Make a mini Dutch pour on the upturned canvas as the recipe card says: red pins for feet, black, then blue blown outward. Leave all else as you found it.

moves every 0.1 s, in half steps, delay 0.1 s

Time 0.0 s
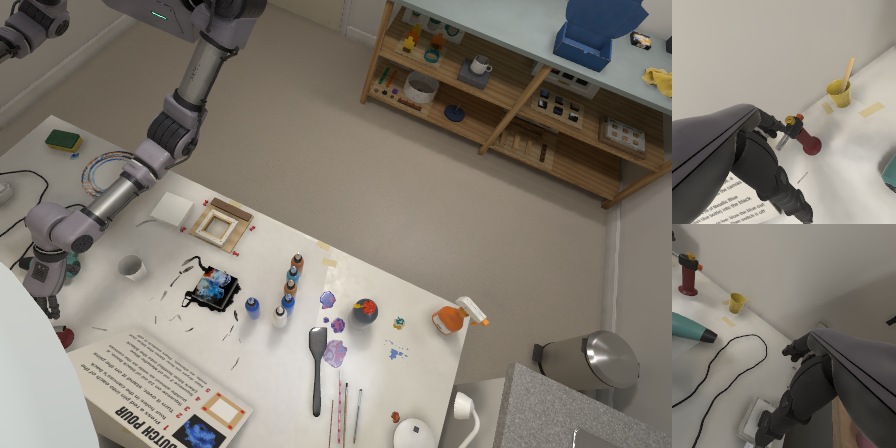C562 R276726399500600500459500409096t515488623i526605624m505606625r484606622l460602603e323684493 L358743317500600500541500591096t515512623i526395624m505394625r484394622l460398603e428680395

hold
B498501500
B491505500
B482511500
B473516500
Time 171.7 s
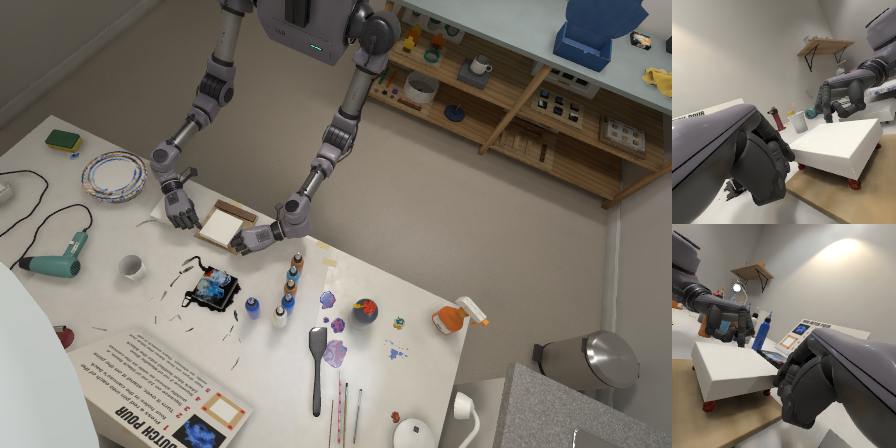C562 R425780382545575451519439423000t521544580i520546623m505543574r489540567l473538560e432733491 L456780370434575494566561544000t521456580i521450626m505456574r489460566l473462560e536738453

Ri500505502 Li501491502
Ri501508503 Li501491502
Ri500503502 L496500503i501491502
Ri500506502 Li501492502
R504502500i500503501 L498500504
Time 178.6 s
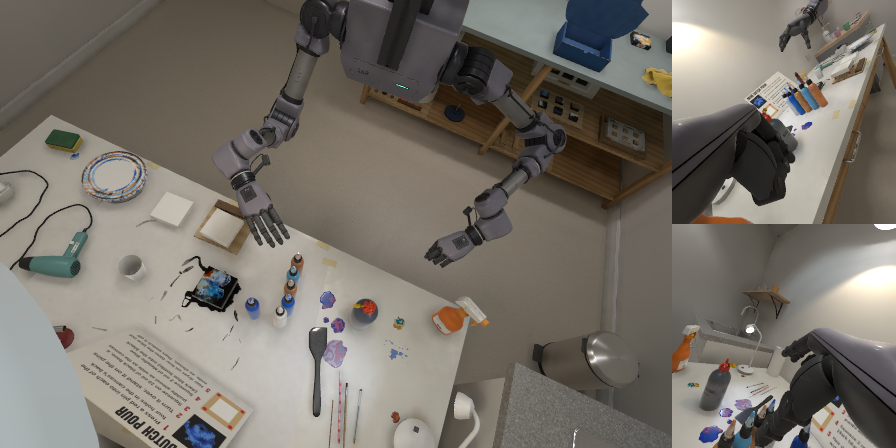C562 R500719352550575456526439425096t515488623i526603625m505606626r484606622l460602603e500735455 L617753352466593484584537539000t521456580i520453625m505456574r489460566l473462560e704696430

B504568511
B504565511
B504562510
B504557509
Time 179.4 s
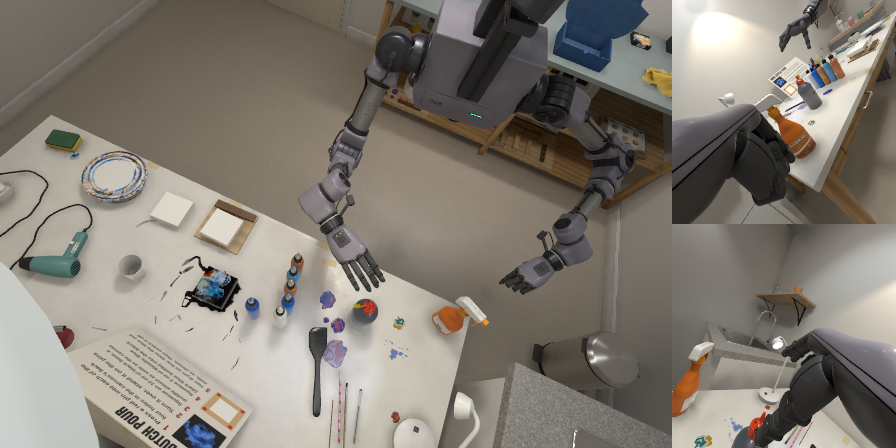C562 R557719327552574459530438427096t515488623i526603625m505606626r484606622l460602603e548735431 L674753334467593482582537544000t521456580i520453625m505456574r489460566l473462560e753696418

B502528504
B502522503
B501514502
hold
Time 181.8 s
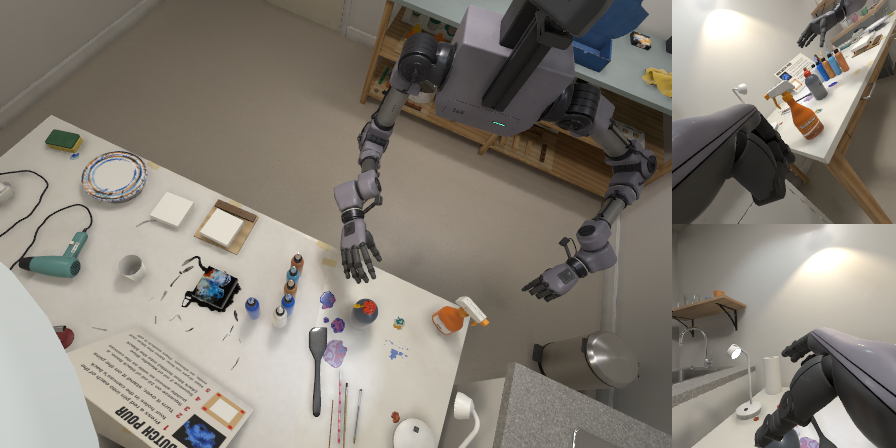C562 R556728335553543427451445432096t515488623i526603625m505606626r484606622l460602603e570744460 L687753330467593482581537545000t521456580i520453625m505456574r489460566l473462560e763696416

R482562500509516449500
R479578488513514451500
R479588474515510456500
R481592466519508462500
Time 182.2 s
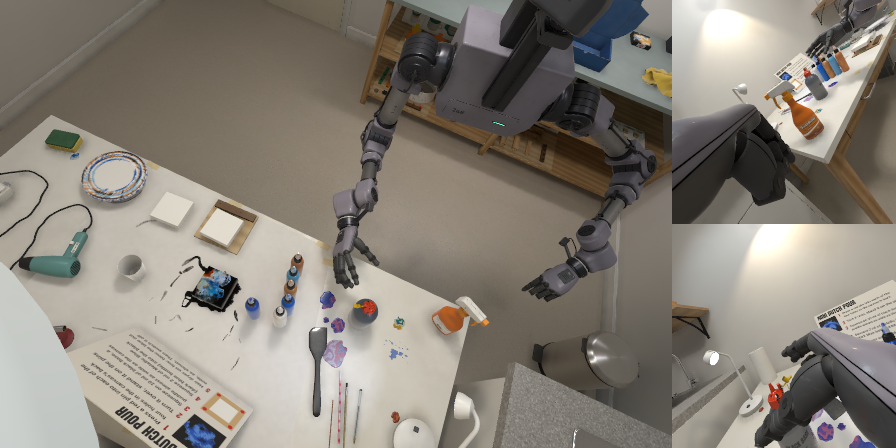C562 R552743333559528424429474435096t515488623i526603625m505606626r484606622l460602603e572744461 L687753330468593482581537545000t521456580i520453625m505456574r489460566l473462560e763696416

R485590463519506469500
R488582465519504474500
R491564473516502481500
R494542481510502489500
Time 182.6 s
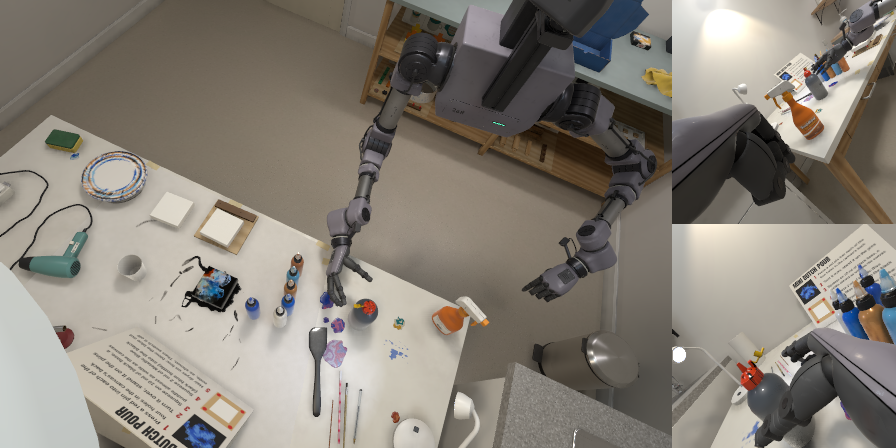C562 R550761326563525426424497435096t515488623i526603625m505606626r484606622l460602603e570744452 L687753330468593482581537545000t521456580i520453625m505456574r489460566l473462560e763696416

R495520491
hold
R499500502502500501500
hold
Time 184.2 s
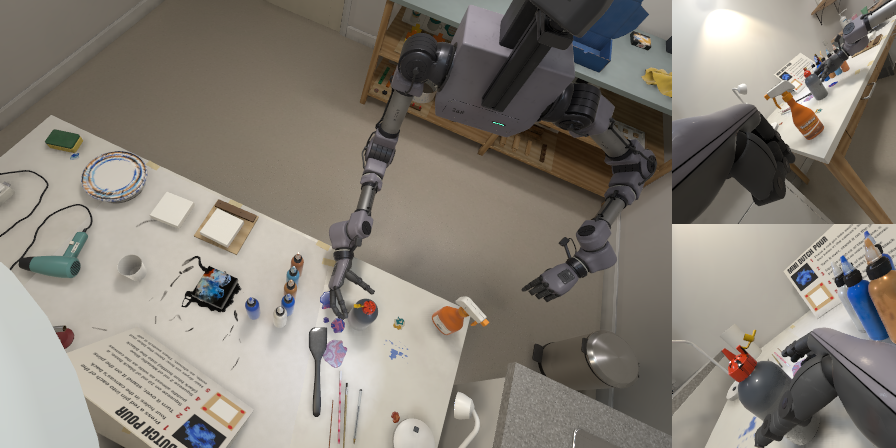C562 R555767317563526426424500435096t515488623i526603625m505606626r484606622l460602603e574743443 L687753330468593482581537545000t521456580i520453625m505456574r489460566l473462560e763696416

R532510462
R526508470
R519506480
R509504491
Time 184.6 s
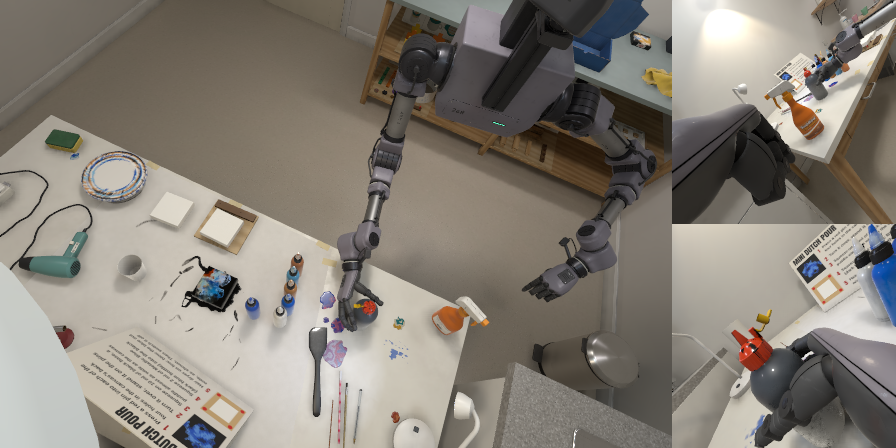C562 R561768311563526426424500435096t515488623i526603625m505606626r484606622l460602603e579741437 L687753330468593482581537545000t521456580i520453625m505456574r489460566l473462560e763696416

R502502496
hold
hold
hold
Rt500506501i500499500m500499499r500498500l500499501
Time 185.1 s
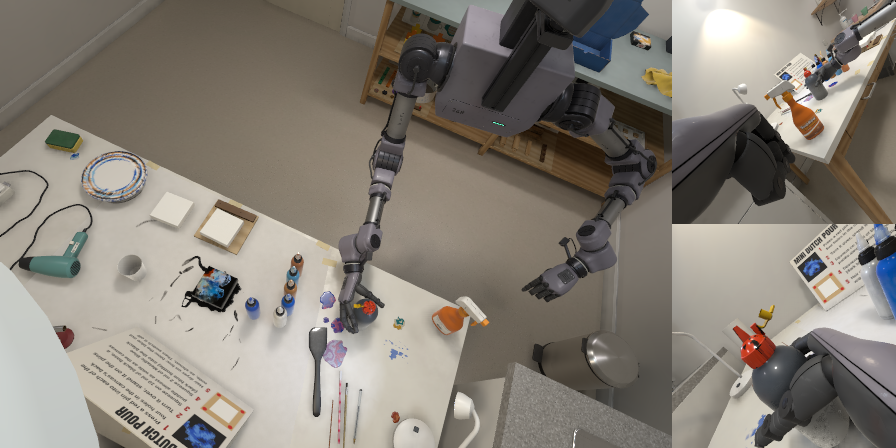C562 R561769310563526426424500435096t515488623i526603625m505606626r484606622l460602603e579741436 L687753330468593482581537545000t521456580i520453625m505456574r489460566l473462560e763696416

Rt500509501i500496500m500495499r500495500l501497502
Rt499508501i500497500m500495500
Rt499506500i500505498m500494500r500495500
R502500501t500505500m500494500r500495500l501497502
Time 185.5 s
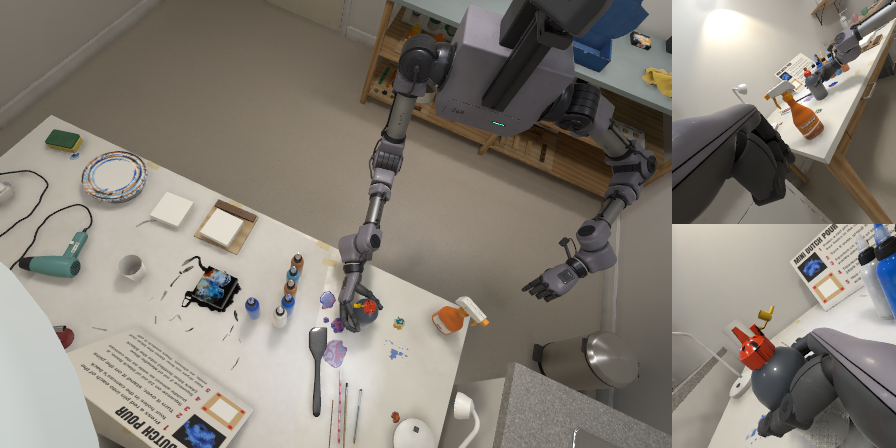C562 R561769310563526426424500435086t515498624i525597627m505600625r484600622l461599605e579741436 L687753330467593482581537545000t521456580i520453625m505456574r489460566l473462560e763696416

Rt500505500m500495500r500495500l501496502
Rt500506500m500494500r500495500
Rt500506500m500494500r500495500l501497501
Rt500506500m500495500r500495500l501496502
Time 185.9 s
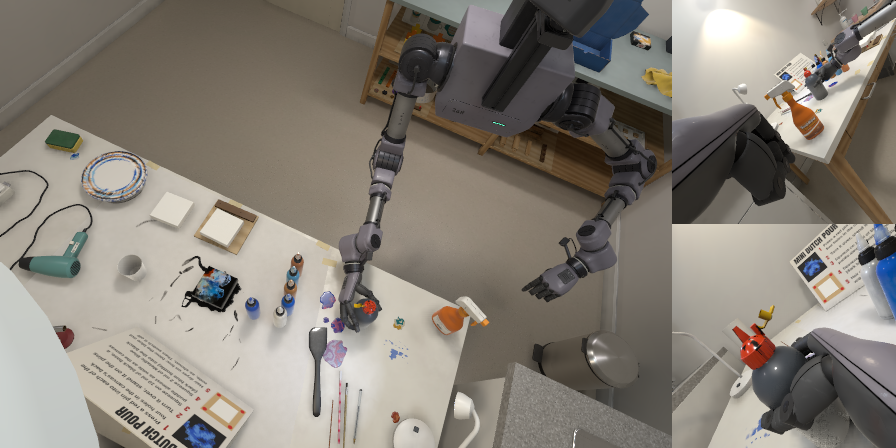C562 R561769310563526426424500435076t515504624i525599626m505592625r485594622l462595607e579741436 L687753330468593482581537545000t521456580i520453625m505456574r489460566l473462560e763696416

Rt500501500m500495500r500495500l500498501
Rt500499500m500495500r500495500l501497501
Rm500495500r500495500
Rm500495500r500495500l501498501
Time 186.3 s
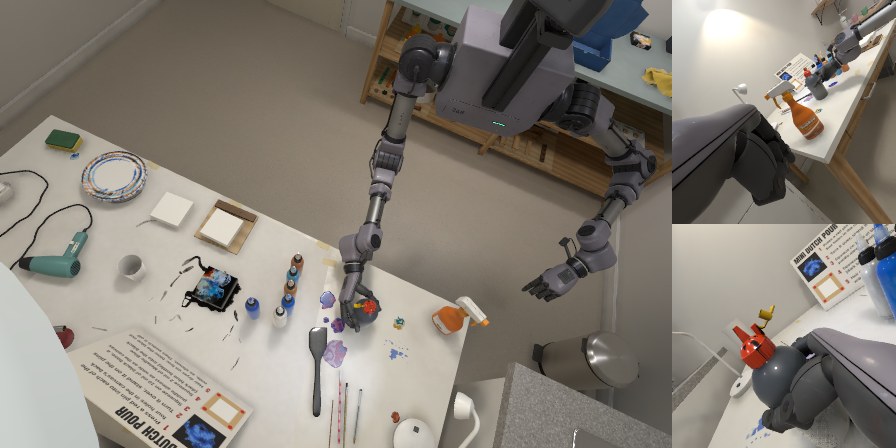C562 R561769310563526426424500435073t515504624i525600626m505586625r486587622l463590608e579741436 L687753330468593482581537545000t521456580i520453625m505456574r489460566l473462560e763696416

Rm500495500r500495500l501496501
Rm500495500r500495500l502492501
Rt500503500i500503499m500501500r500504500l500498501
Rt500508500i500501500m500501500l499503500
Rt501513500i500499500m500499500
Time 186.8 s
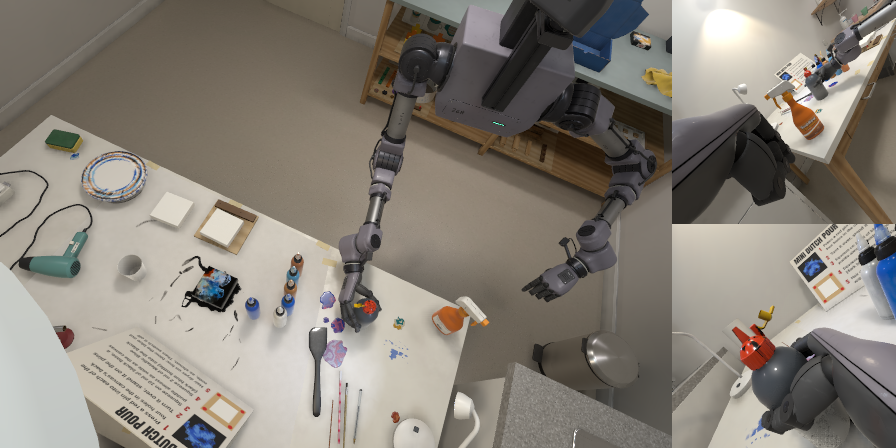C562 R561769310563526426424500435072t515504624i525599626m505583625r486586622l464587610e579741436 L687753330468593482581537545000t521456580i520453625m505456574r489460566l473462560e763696416

Rt500512500i500498500r500501500
Rt500510500i500497501m500493499r500498500
Ri500496501m500491499l500498500
Rt500509500
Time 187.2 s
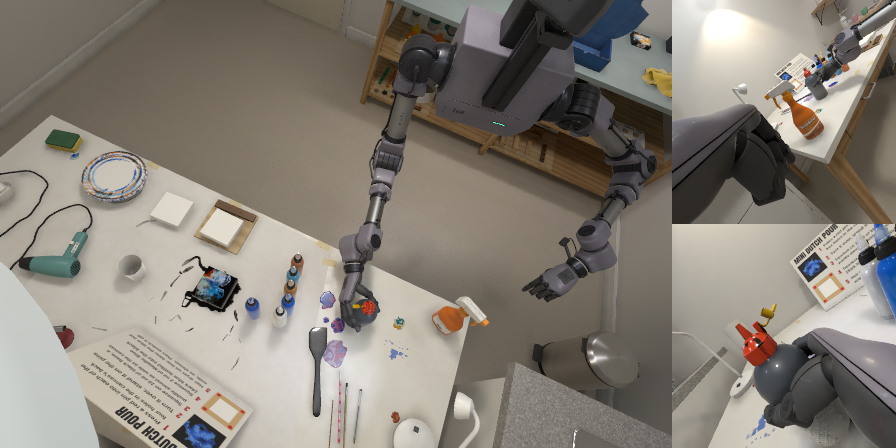C562 R561769310563526426424500435066t515511624i525598627m505584625r486588622l463589609e579741436 L687753330468593482581537545000t521456580i520453625m505456574r489460566l473462560e763696416

hold
Ri500499500l500497501
R500496500
R498488499
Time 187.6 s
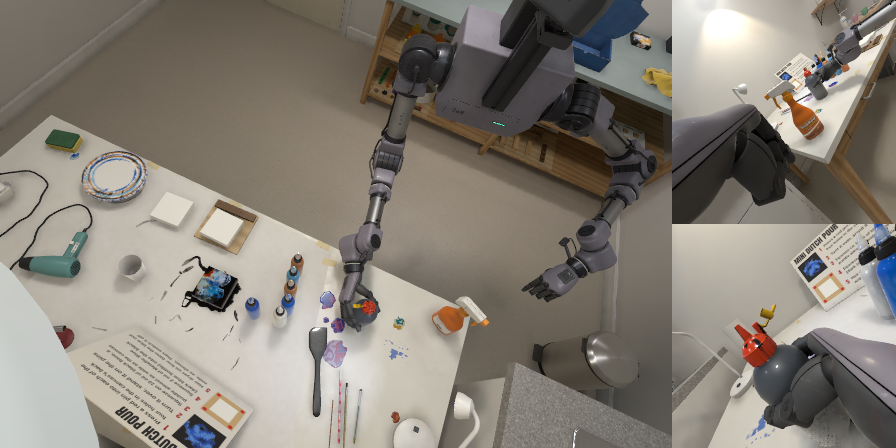C562 R561768310563526426424500435064t515510624i525595627m505583626r486587622l463587609e579741436 L687753330468593482581537545000t521456580i520453625m505456574r489460566l473462560e763696416

R497470501
R491454505499502497500l500499500
R476442513497504492500
R460432523495506488500
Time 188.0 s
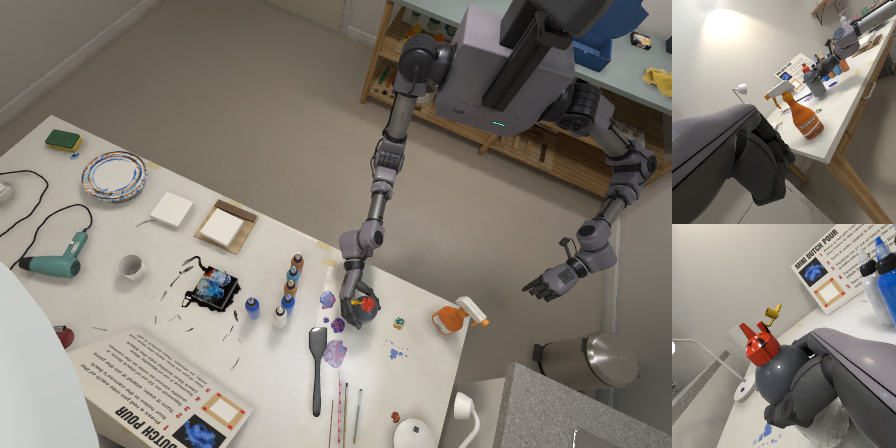C562 R559760312562523425423502436064t515511624i525596627m505583626r486587622l464587609e579742438 L687753330468593482581537545000t521456580i520453625m505456574r489460566l473462560e763696416

R445430531495508484500
R435428537494510479500
R431430540494508475500
R429426541494508475500
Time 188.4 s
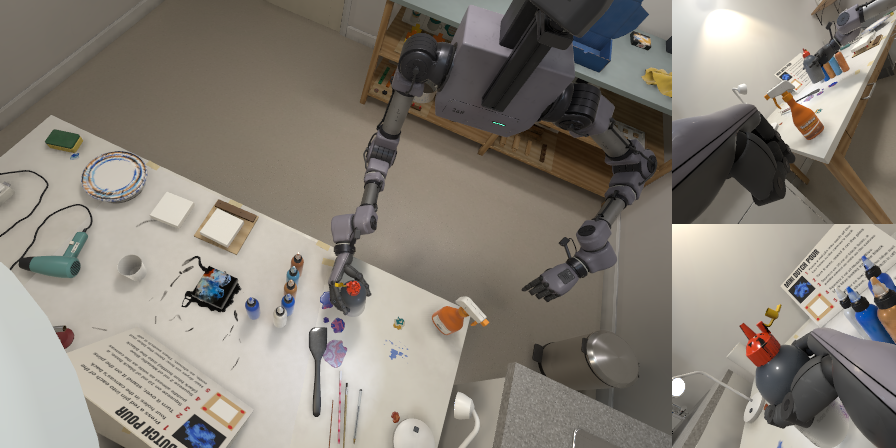C562 R545744319560511421420511441064t514511624i525596627m505583626r486587622l464587609e571743446 L687753330467593482581537545000t521456580i520453625m505456574r489460566l473462560e763696416

R429428541497508474500
R430430539501506471500
R428434538504506469500t502510499l499498500
R423434538508506466500
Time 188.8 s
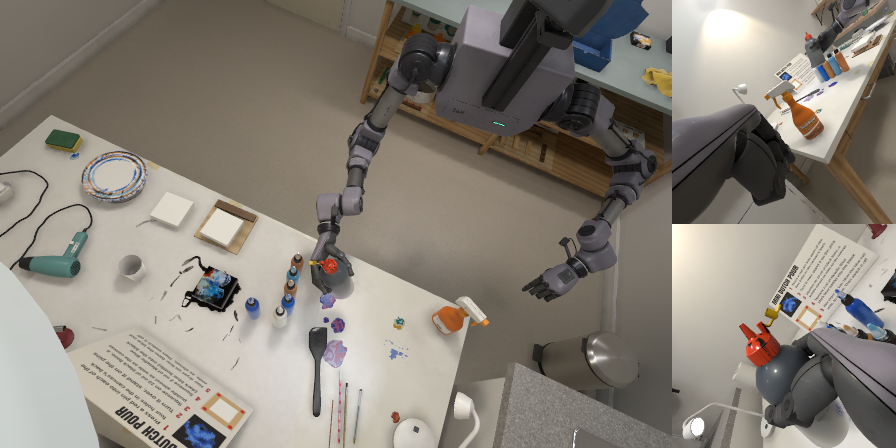C562 R529728328557499418421529446063t514511624i525596627m505583626r486587622l464587609e554740456 L687753330467593482581537545000t521456580i520453625m505456574r489460566l473462560e763696416

R420446536513508464500
R413456537519512462500t502508500i500498500r500498500l500497501
R409476536525516463500
R406494536527520462500
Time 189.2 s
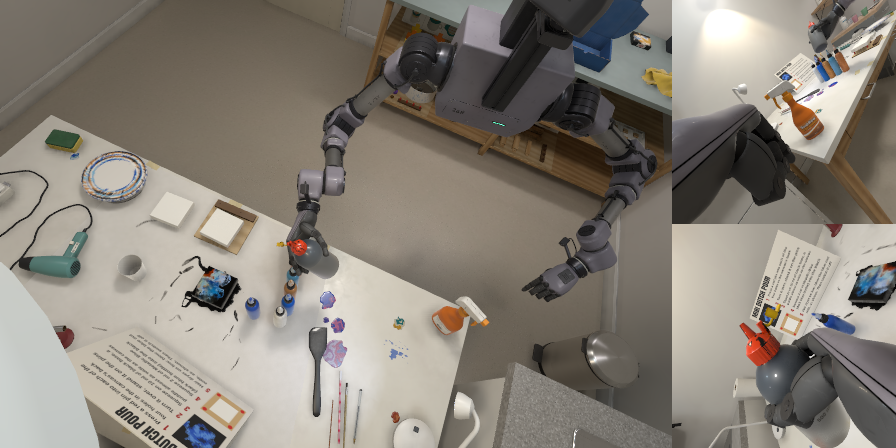C562 R511719337549496413428556458063t515511624i525595627m505583626r486587622l464587609e531729465 L687753330467593482581537545000t521456580i520453625m505456574r489460566l473462560e763696416

R407512539530524466500t501510499i500498500m500491498l499498500
R410524543531526468500l499498500
R418538544530526470500l499498500
R423548547531526473500t501509500l499496501
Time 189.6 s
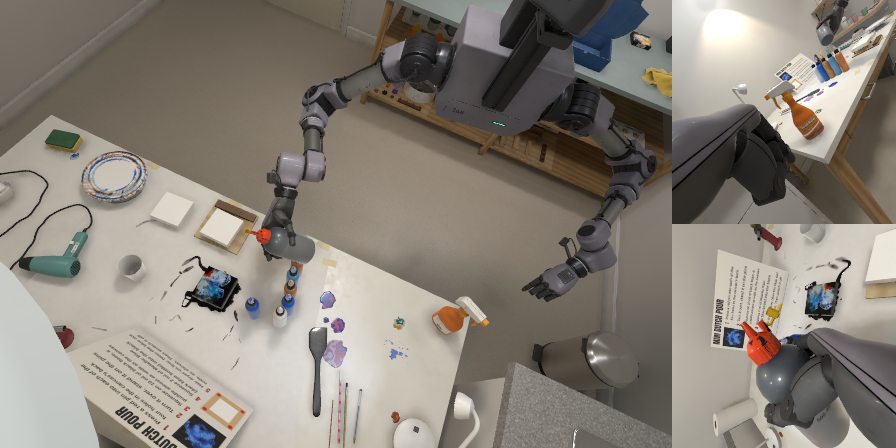C562 R491725346532507405440579486061t516512624i525594627m505583625r486587622l464587609e515714473 L687753330467593482581537545000t521456580i520453625m505456574r489460566l473462560e763696416

R432554551529524477500i501500500l499496501
R438558554528522480500i501500500l499496501
R444566559529522481500i501500500l499497501
R454566562527522482500i501499500l499497501
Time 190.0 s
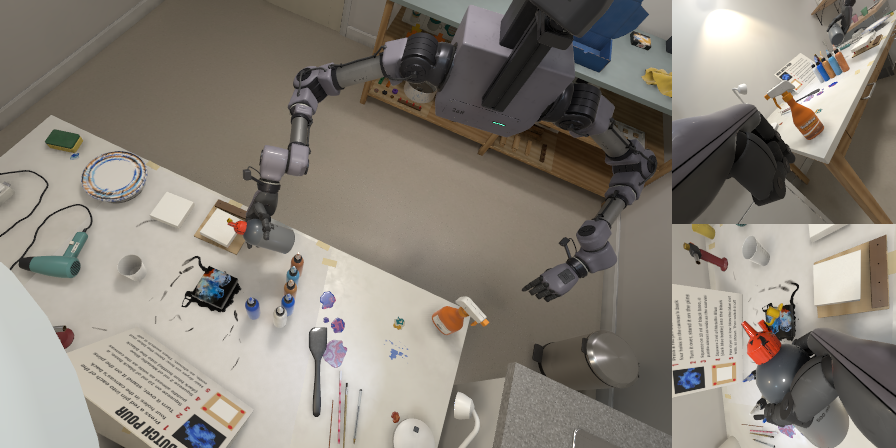C562 R476739358517523404454588513062t516512624i525595626m505583625r486587622l464586609e509705478 L687753330467593482581537545000t521456580i520453625m505456574r489460566l473462560e763696416

R461568566527520482500i501499500l499498500
R467570568526518484500t500509499i501499500l499498500
R475566565525516486500i501500500l499498500
R481560562522514486500i501500500l499497501
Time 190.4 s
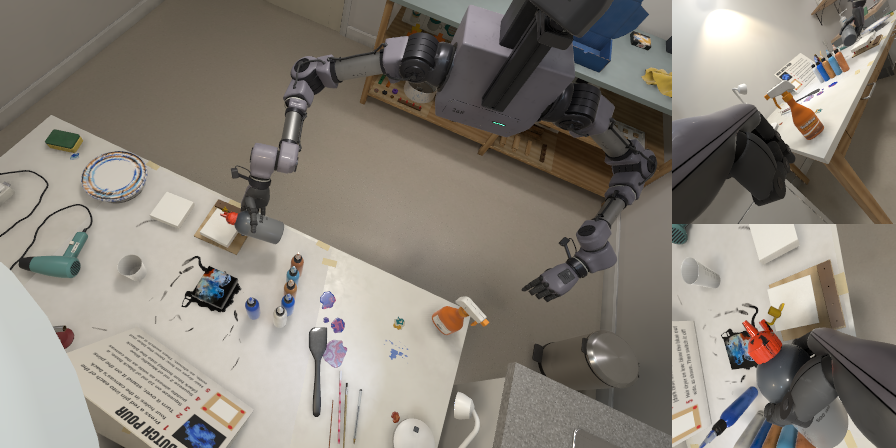C562 R469755373508539408468588535061t516513624i525594626m505583625r486587622l464586609e508700482 L687753330467593482581537545000t521456580i520453625m505456574r489460566l473462560e763696416

R487546549517512488500t499508500i501499501l499497501
R491530531511508492500i501499501l499497501
R496514513i501498500l499498500
R498502504503500499500i501498500l499498500
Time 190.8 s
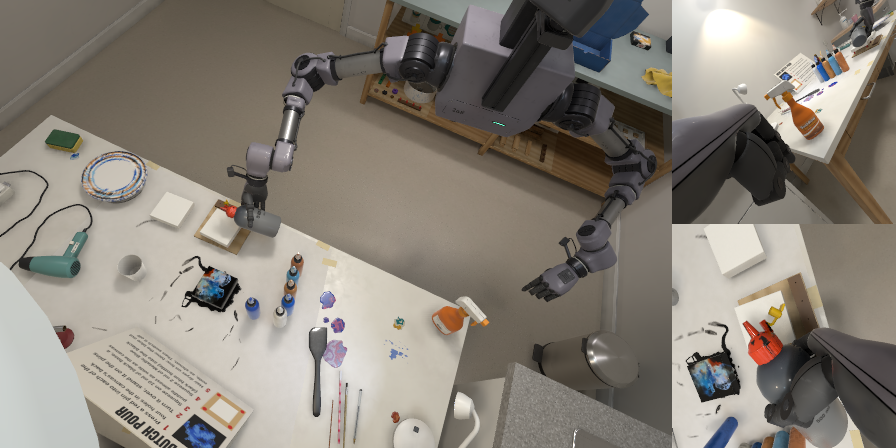C562 R467763380505546412476586544062t515512624i525595627m505583625r486587622l464586609e508700483 L687753330468593482581537545000t521456580i520453625m505456574r489460566l473462560e763696416

Ri501499500l499498500
Ri501500500l499497501
Ri501499500l499497501
Ri501499500l499497501
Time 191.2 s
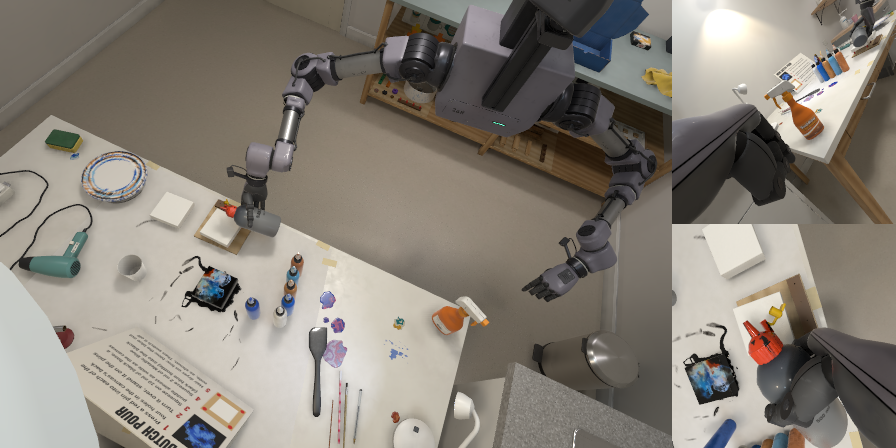C562 R467763380505547412475586544062t515512624i525594626m505583625r486587622l464586609e508700483 L687753330468593482581537545000t521456580i520453625m505456574r489460566l473462560e763696416

R498498499500500496500i501499500l498498500
R498498499500500491500i501500500m500490498l498498500
R497498496500500482500i501500500l498498500
R496498494499500470500i501500500l498497501
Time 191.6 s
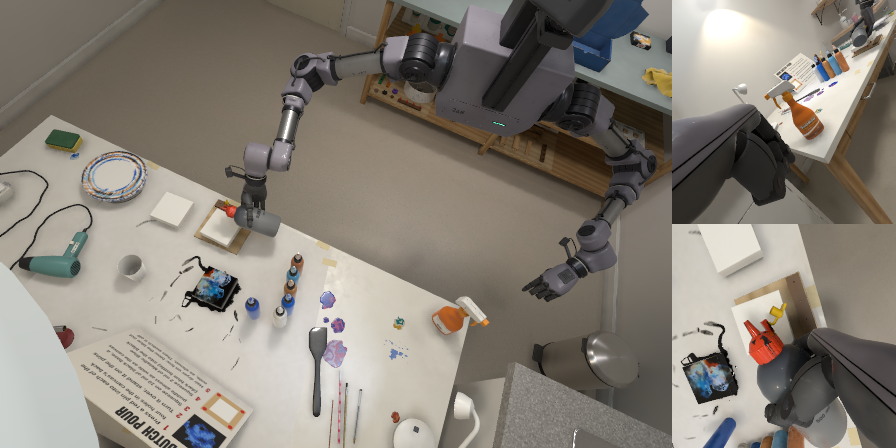C562 R467763380508546412481588544061t515512624i525594626m505583625r486587622l464586609e507699482 L687753330468593482581537545000t521456580i520453625m505456574r489460566l473462560e763696416

R496496494498500463500i501500500l498497501
R496494494497500461500i501499500l498497501
R496494494498500459500i501499500l498498500
R497496492498500459500i501500500m500491498l498498500
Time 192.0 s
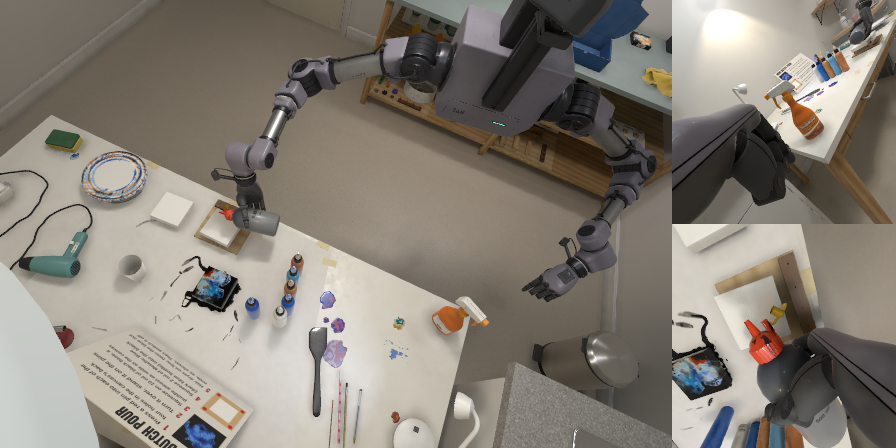C562 R466762379520540411507590542061t515512624i525594626m505583625r486587622l464586609e505700475 L687753330468593482581537545000t521456580i520453625m505456574r489460566l473462560e763696416

R497498492496500458500i501500500l498498500
R497498492497500461500i502500500m500490498l498497500
R498498495500498469500i502499500l498497501
R500498496499498479500i502499500l498497501
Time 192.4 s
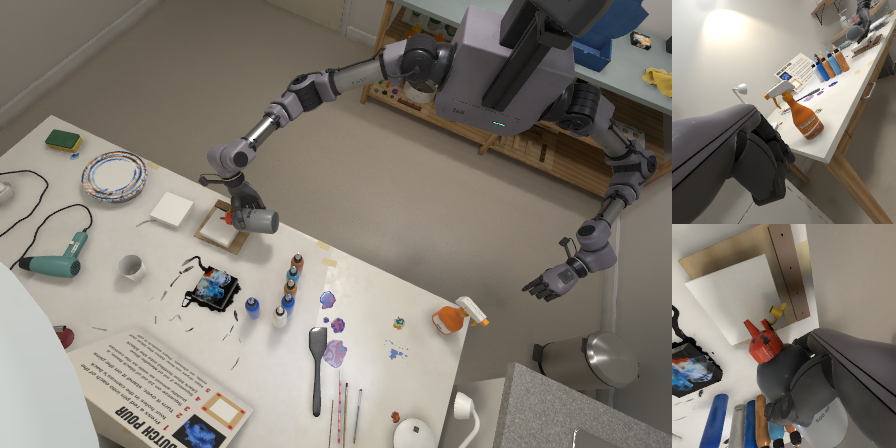C562 R467761377531530410533586540061t516513624i525594626m505583625r486587622l464586609e506704462 L687753330468593482581537545000t521456580i520453625m505456574r489460566l473462560e763696416

R502498496499500488500i502499500l498497501
Ri502500500l498498500
Ri502500500l497498500
Rt498508499i502500501l497498500
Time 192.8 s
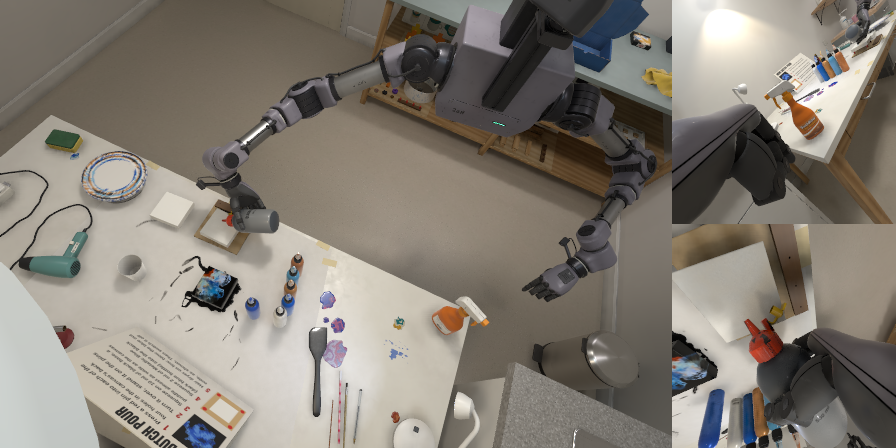C562 R467761377532528410537584539061t516513624i525594626m505583625r486587622l464586609e506704459 L687753330468593482581537545000t521456580i520453625m505456574r489460566l473462560e763696416

Ri502500501l498497500
R497498501t498514499i501495501m500488498r500497500l498497501
Rt499516499i501493501l498497501
Rt499516498i501494500l498496501
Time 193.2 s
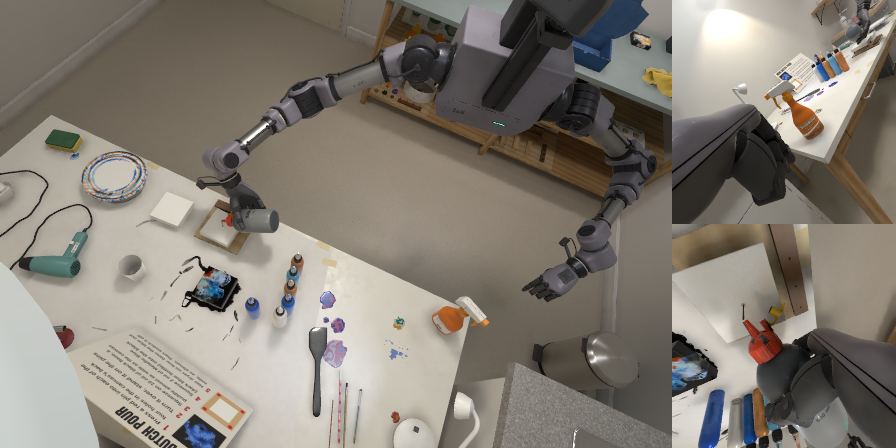C562 R467761377532528410537584539060t515513624i525593627m505583626r486587622l464586609e506704459 L687753330468593482581537545000t521456580i520453625m505456574r489460566l473462560e763696416

Rt499516498i502496500m500488497l497497500
Ri502498500r500497500l497497500
Ri502499501l497496500
Ri502498501l498495501
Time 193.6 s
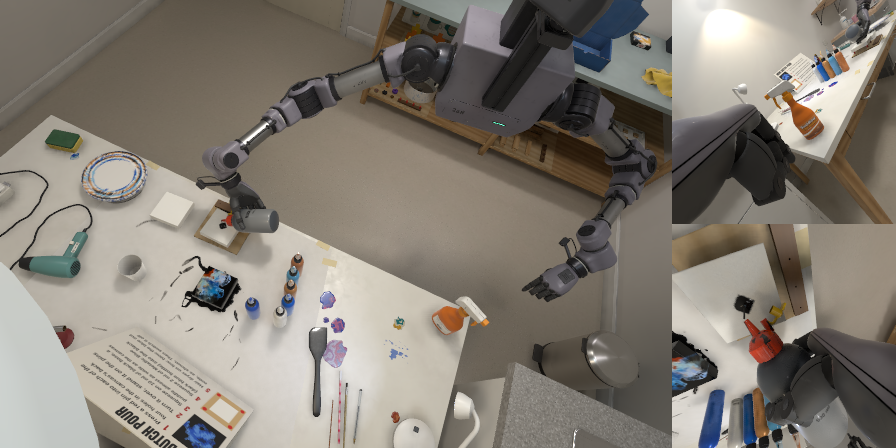C562 R467761377532528410537584539059t516514624i525593626m505583625r486587622l464586609e506704459 L687753330468593482581537545000t521456580i520453625m505456574r489460566l473462560e763696416

Ri502497501l497496501
Ri502495500l497496501
Ri502496500l497496501
Ri502497500l497496501
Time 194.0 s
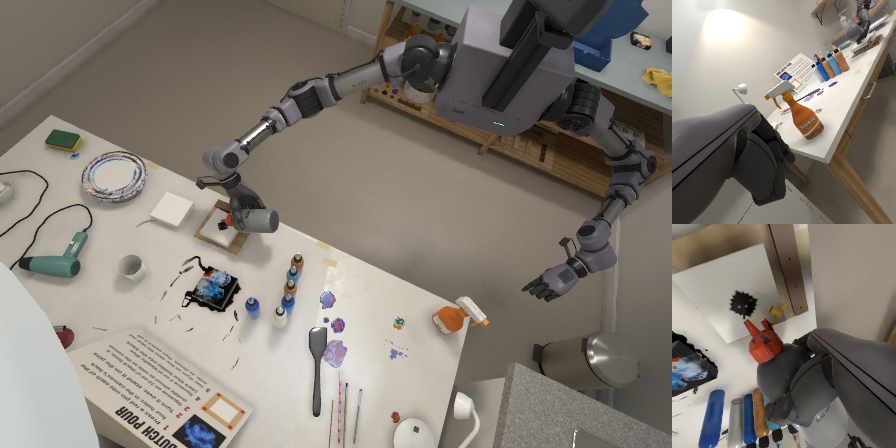C562 R467761377532528410537584539059t515513624i525592626m505583625r486587622l464586609e506704459 L687753330468593482581537545000t521456580i520453625m505456574r489460566l473462560e763696416

Ri502499501l497496501
Ri502499501l497496500
Ri502498501l497497500
Ri502496500l497497500
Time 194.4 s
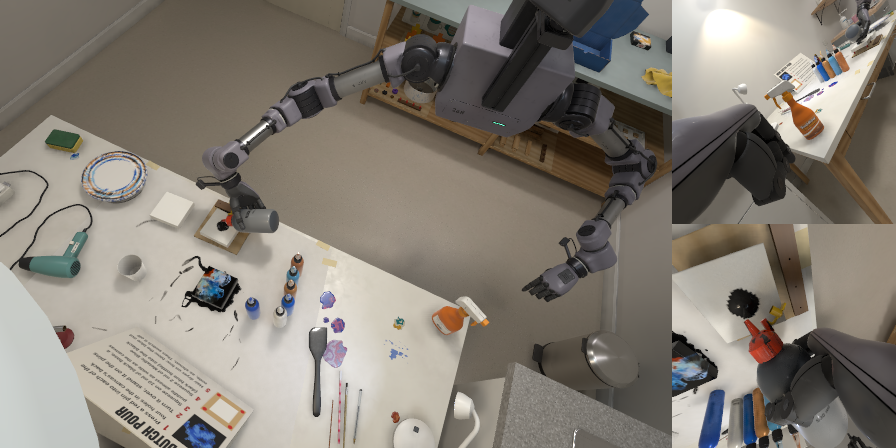C562 R467761377532528410537584539060t515513624i525594627m505583625r486587622l464586609e506704459 L687753330468593482581537545000t521456580i520453625m505456574r489460566l473462560e763696416

Ri502495500l497496501
Ri502496500l497496501
Ri502498501l497496501
Rt498516498i503499501l497496501
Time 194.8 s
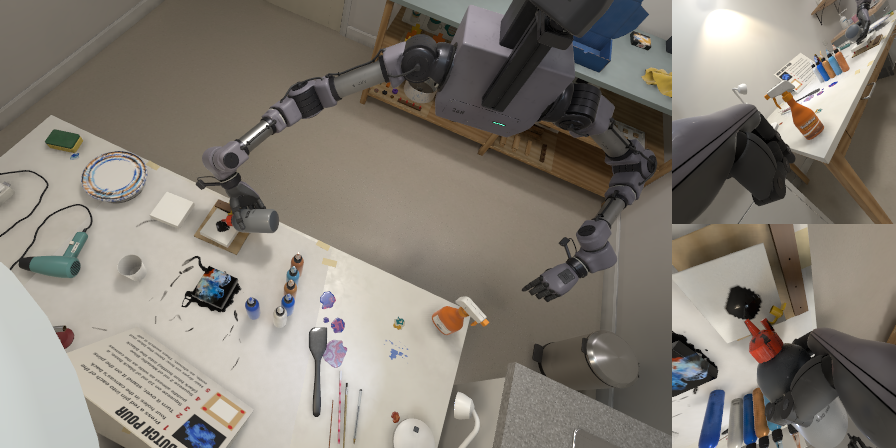C562 R467761377532528410537584539059t515513624i525592626m505583625r486587622l464586609e506704459 L687753330468593482581537545000t521456580i520453625m505456574r489460566l473462560e763696416

Ri503498501l497496501
Ri502496500l496496501
Ri502495500l496496500
Ri503497500l496496500
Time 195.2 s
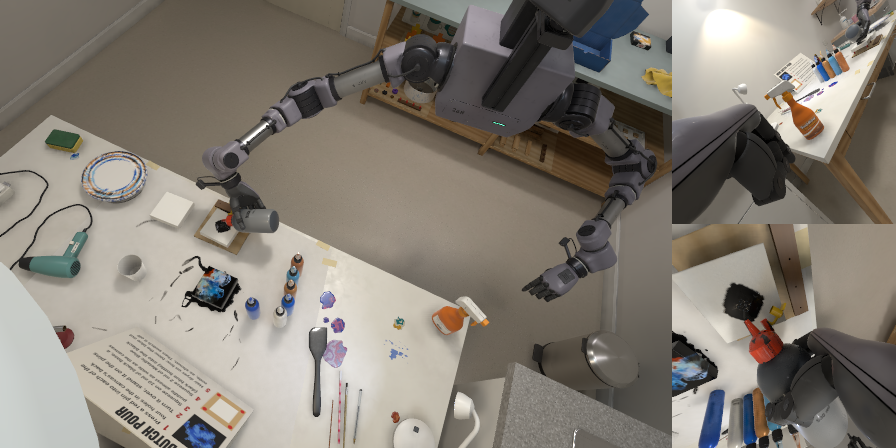C562 R467761377532528410537584539059t515513624i525592626m505583625r486587622l464586609e506704459 L687753330468593482581537545000t521456580i520453625m505456574r489460566l473462560e763696416

Ri503499501m500487497l496496500
Ri503499501l496496501
Ri503498501l496496501
Ri503496500m500488497l496496501
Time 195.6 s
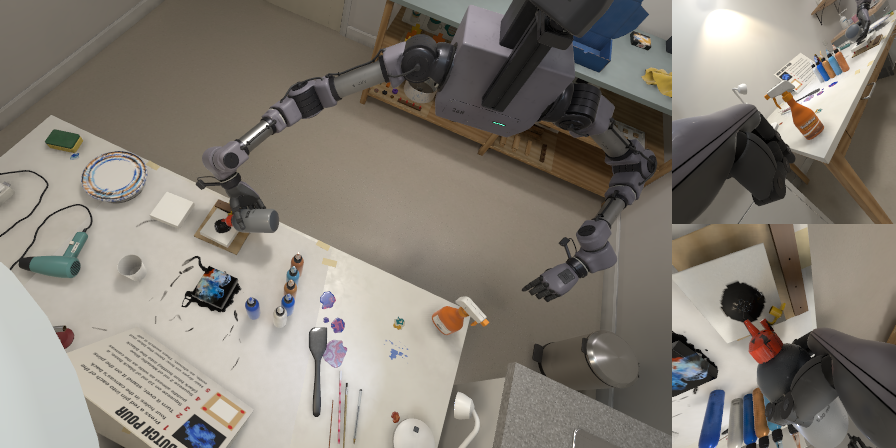C562 R467761377532528410537584539060t515513624i525594627m505583625r486587622l464586609e506704459 L687753330468593482581537545000t521456580i520453625m505456574r489460566l473462560e763696416

Ri503495500l496495501
Ri503496500l496495501
Ri503499501l496495501
Ri503500501m500487497l496495501
